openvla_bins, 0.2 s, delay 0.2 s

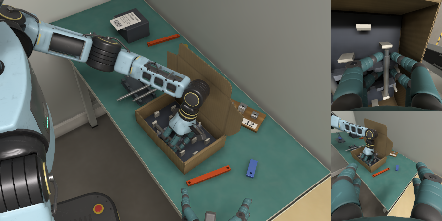R 104 201 723, 24 -47 85, 97 10 -21, 112, tips 19 -66 131, 19 66 131, -19 66 131, -19 -66 131. L 29 111 1129, -27 72 64, -75 26 -61, 12, tips 19 14 130, 19 -14 130, -19 -14 131, -19 14 131. Base. Camera 1777, -1 -62 -78

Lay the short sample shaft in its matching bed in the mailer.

128 128 128 128 128 128 255 128 128 128 128 128 128 128 128 128 128 128 128 128 128 128 128 128 128 52 128 130 128 128 125 129 128 126 128 128 130 128 128 128 128
